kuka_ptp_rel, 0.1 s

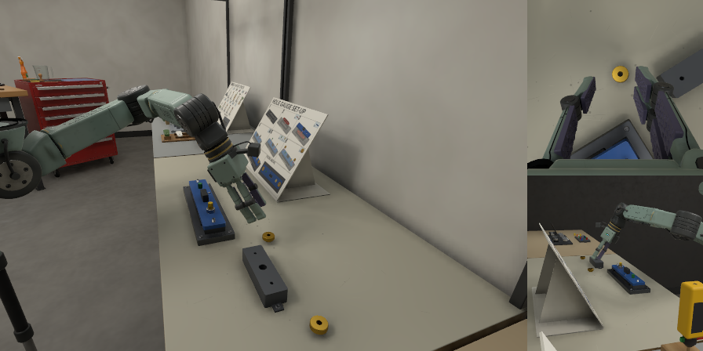R joints -28 108 81 111 97 74 -45, 716 -295 888, 45 -27 -85, -66 -74 -11, 48. Torso joints 543. Camera 425 -815 1206, 47 80 -37, 86 -50 2

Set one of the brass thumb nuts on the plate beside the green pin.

PTP_REL {A1 0.16, A2 -1.03, A3 1.17, A4 1.00, A5 3.54, A6 -1.14, A7 -5.30}
